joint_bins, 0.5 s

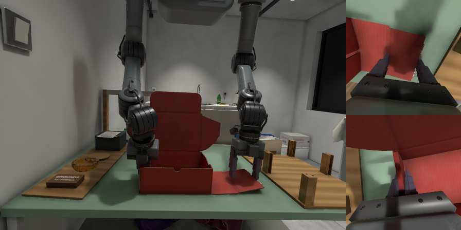R joints -1 1 -8 57 -26 -81 34, 240 -181 833, -44 -1 -90, 1 100 -2, 14. L joints -15 2 -14 75 0 -59 14, 265 162 832, 0 -4 -100, 1 100 -4, 72. Torso joints 743. Base. Camera 833 -132 1100, -99 7 -12, 7 100 4

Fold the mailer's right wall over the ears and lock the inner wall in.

128 128 128 128 128 128 128 25 120 130 109 161 144 103 132 191 128 128 128 128
